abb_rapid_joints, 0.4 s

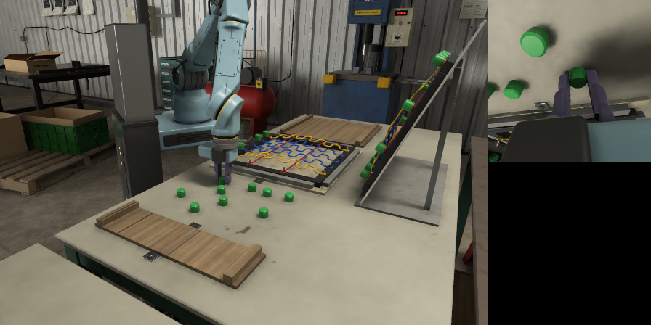R joints 85 50 -21 105 23 36 13, -22 -500 11, 0 0 -100, -51 86 0, 21. Torso joints 546. Base. Camera -365 -1263 375, 43 83 -36, 89 -46 0
MoveAbsJ [84.6,49.6,-20.9,105.5,22.9,35.7,13.3], vmax, fine, tool0;
g_MoveTo 20.9;
Set_torso [545.6];
Set_base [0.0,0.0,0.0];

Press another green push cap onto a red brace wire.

MoveAbsJ [82.5,46.3,-22.9,106.3,20.6,38.9,14.1], vmax, fine, tool0;
g_MoveTo 0.0;
